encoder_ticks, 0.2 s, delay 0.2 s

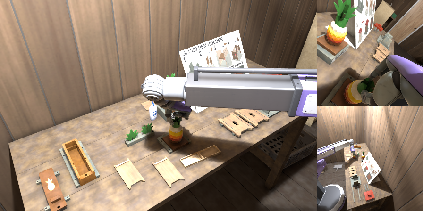R joints -60 85 263 -27 -109 131, 466 545 124, 1 1 -100, 28 -96 -1, 7, tips 15 27 121, 16 67 123, 7 32 70, -8 29 64, -17 31 57. Torso joints 697. Base. Camera -199 818 756, 75 -23 -62, -29 -96 -1
1363,3010,263,1736,808,3535,7,15,27,121,16,67,123,7,32,70,-8,29,64,-17,31,57,697,0,0,2048

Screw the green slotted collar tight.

1376,3011,283,1791,750,3646,0,16,41,117,17,54,120,7,32,70,-8,29,63,-16,31,57,697,0,0,2048
